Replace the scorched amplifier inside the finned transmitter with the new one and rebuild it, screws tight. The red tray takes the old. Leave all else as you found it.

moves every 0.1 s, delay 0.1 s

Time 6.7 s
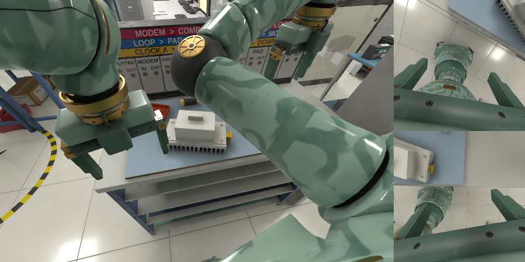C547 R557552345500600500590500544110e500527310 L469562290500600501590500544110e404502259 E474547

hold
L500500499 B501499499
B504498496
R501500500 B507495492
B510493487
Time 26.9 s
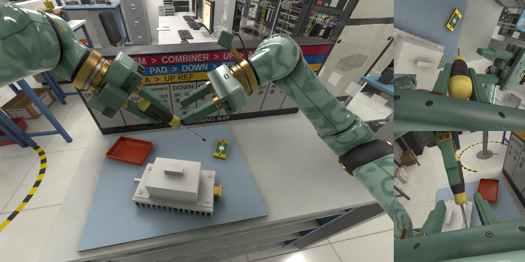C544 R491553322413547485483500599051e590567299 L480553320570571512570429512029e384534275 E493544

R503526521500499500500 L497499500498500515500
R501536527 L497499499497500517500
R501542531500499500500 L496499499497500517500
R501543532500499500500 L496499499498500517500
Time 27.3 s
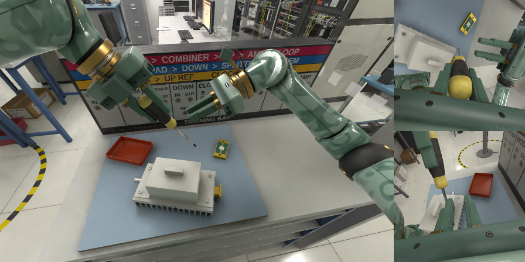C544 R494562331413547484481500598019e591569298 L479553320554584509582445514029e389525279 E493544

R501542532500499500500 L496499499502511518500
R501542532501499500500 L495498499509530519500
R501538528 L496497499512545517500
R501529521501500500500 L497497499512550513500
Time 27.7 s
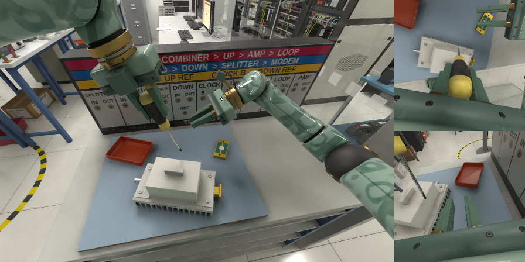C544 R495583346414547481479500598019e585572299 L477552319528596505595473485029e398516283 E493544

R500518513 L498499498510551510500
L498499498509552509500e513511510
L499498499507552509500
L499498499506552508500
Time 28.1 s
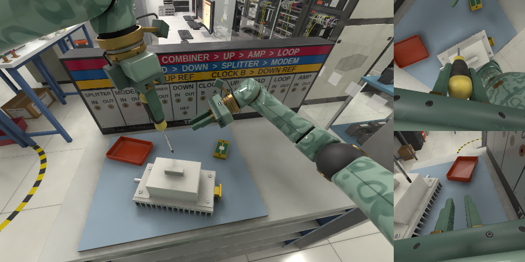C544 R495590351413547481479499598019e580573300 L476552319515599502558493419029e405519287 E493544

L499499499504552508500
L498499499503552508500
L497496499502552507500e508495502
L494494499501551505500e501487497
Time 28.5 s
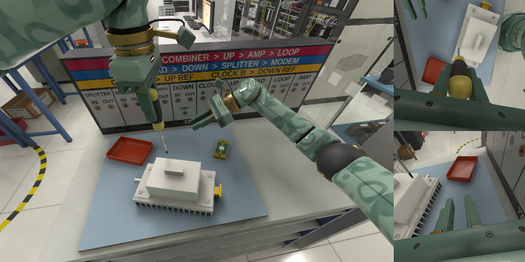C544 R495590351414547482479499598019e580573300 L475551319503600501484501401029e411521291 E493544

L492491499500551503500e498484495
L491489499500552501500e494488494
L489491499500552500500e492494495
L488495499500553499500e490495495
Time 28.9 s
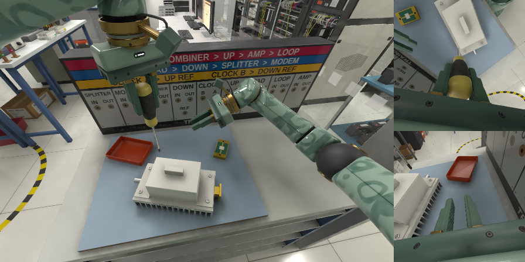C544 R495589351414547482479499598019e580573300 L472548319500600500419500441029e410516289 E493544

L487500499500552499500e489499495
L486503499500552500500e488506496
L486507499500552500500e488510497
L488510499500553500500e489509497
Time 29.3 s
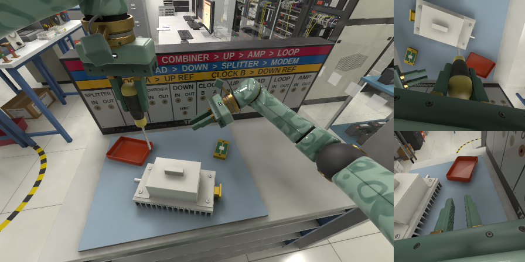C544 R495590351414547482479499598019e580573300 L466548319500600500401500515029e406516287 E493544

L492511499500553500500e491510498
L496513499500552500500e495510500
R501499500 L499514499500552500500e495511500
L500514499500552500500e499516503
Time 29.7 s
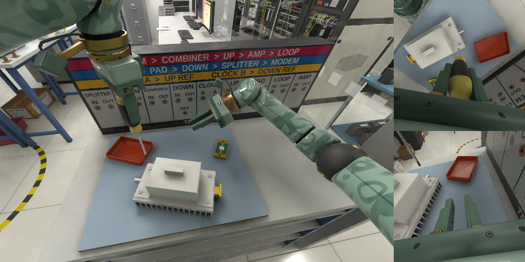C544 R495590351414547482479499598019e580573300 L463554319500600500441499581029e402521286 E493544

L500514499500552500500
L500513499499552500500
L500513499499553500500
L500512499500553500500
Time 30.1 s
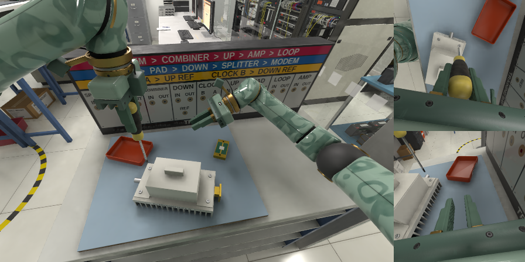C544 R495589351414547482479499598019e581573300 L463560319500600500515500599029e402530288 E493544

L500509499500541500500
L500504500500519500500
L500500500500505500500
L500499499
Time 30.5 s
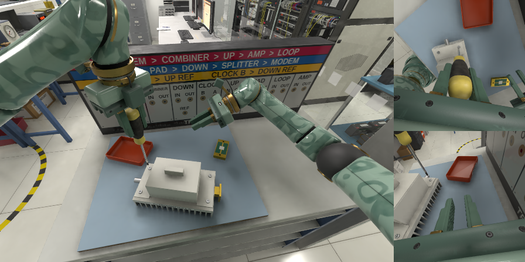C544 R495589351414547482479499598019e581573300 L463563319500600500559500581029e404538289 E493544

hold
L500503499
L500510500
L500513500500500499500
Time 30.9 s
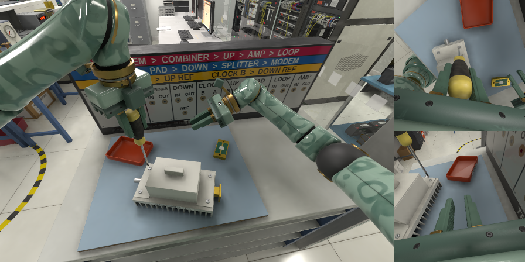C544 R495589351414547482479499598019e581573300 L463565319500600500559500581029e404539289 E493544

L501510499
L500506499
hold
hold
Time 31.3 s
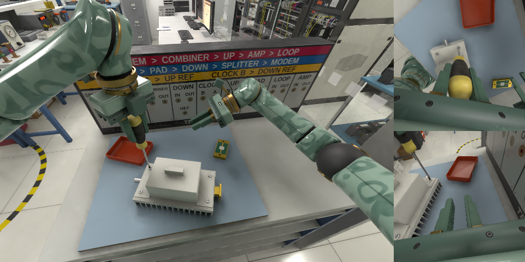C544 R495589351414547482479499598019e581573300 L463568319500600500559500580029e403543289 E493544

hold
L500503500500491500500
L500503500500480500500
L500503500499465500500e497494499
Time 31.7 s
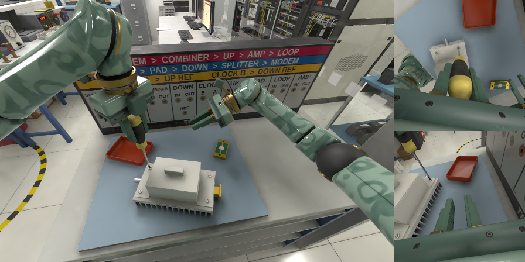C544 R495589351414547482479499598019e581573301 L463568319501600500552499586029e403543289 E493544

L500503500499452501500
L500502500499445501500
L499502499500444500500
R500500500 L499502499499445500500
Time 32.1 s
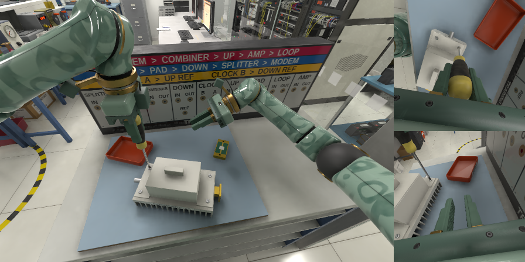C544 R495589351414547482479499598019e581573300 L462568319501600500484500599029e401537288 E493544

L499502500499445501500e497482497
L499502499498444501500
L498502498499444501500
L498502498499445500500
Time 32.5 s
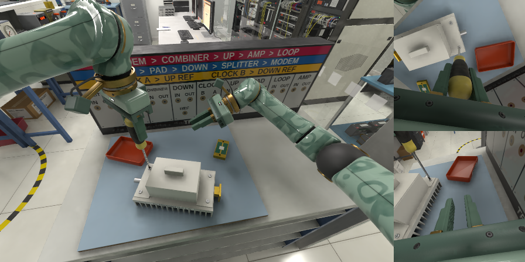C544 R495590351414547482479499598019e580573300 L462568319500600501417500555029e399529286 E493544

L499502498498444500500
L499502498498444500500
L500502498498445500500
L500502497498445500500
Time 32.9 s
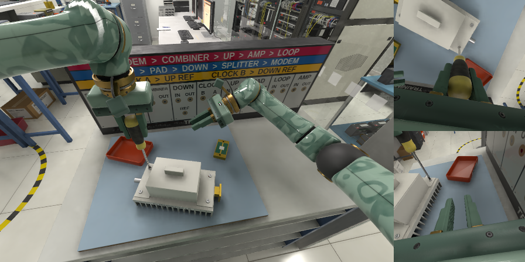C544 R495590351414547482479499598019e580573300 L461568319500600501403501477029e398520284 E493544

L500502497498444500500
L501502497498444500500
L501502497498444500500
L501502498498445500500
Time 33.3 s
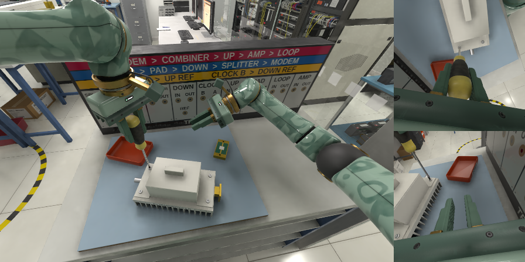C544 R495590351414547482479499598019e581573300 L461568319500600501443501418029e399511282 E493544

L501502498499445499500
L502503498499444499500
L502503498499444500500
L502503499499444500500
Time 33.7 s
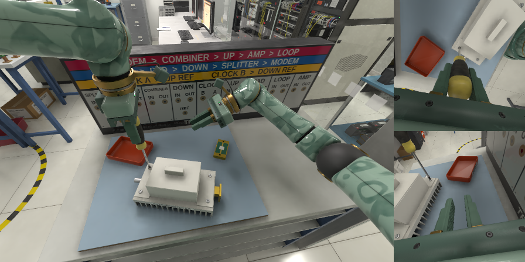C544 R495590351414547482479499598019e581573301 L462568318500600501531501405029e402502279 E493544

L501503499499444499500
L501503499499444499500e508487495
L501503500500444500500e505494498
L501503500499444500500e501501501
